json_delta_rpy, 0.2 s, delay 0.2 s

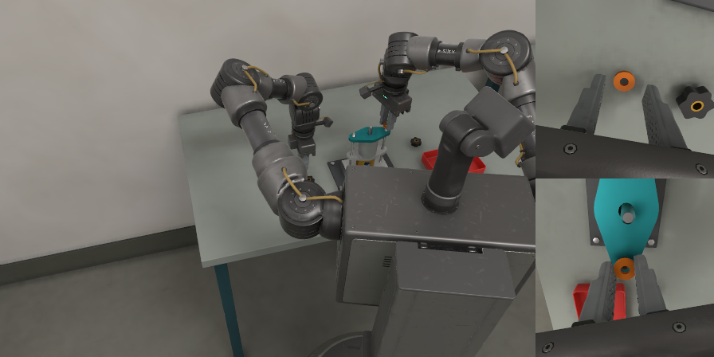R 528 50 200, 0 0 -100, 82 58 0, 20. L 520 290 28, 0 0 -100, -94 -34 0, 38. Base. Camera -578 223 1172, 66 11 -74, 12 -99 -4

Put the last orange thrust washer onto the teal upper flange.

{"right": {"position": {"x": 0.2, "y": 0.0, "z": -5.0}, "grip": 0.13}, "left": {"position": {"x": 0.3, "y": -0.1, "z": -0.3}}}
